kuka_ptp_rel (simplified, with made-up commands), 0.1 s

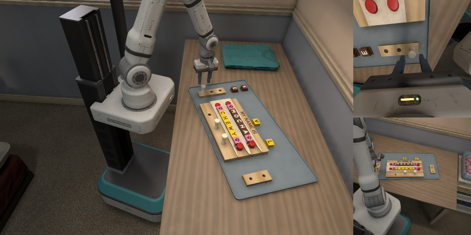R joints -47 17 136 1 26 102, 301 259 101, -1 1 -100, -83 -56 0, 38. Torso joints 479. Base. Camera 512 -708 826, -25 66 -71, 93 36 1

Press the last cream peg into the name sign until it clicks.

PTP_REL {A1 0.00, A2 0.98, A3 0.18, A4 0.01, A5 -1.17, A6 -0.01}
